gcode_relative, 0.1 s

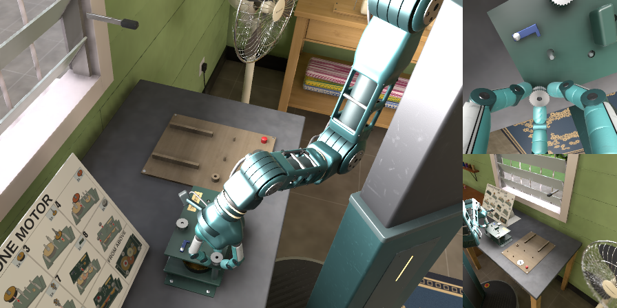R -9 378 97, 1 0 -100, -1 -100 0, 24, tips 0 -20 152, 17 10 152, -18 10 152. Base. Camera -456 617 892, 63 -34 -70, -40 -91 9

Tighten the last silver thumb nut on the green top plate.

G91 G1 X0.3 Y-0.3 Z-0.6 A0.0 B-0.1 C-10.2 S18.6
M100 (thumb) 0.0 2.7 -2.0
M100 (index) -4.2 -2.5 -2.9
M100 (middle) 4.0 -2.3 -2.8
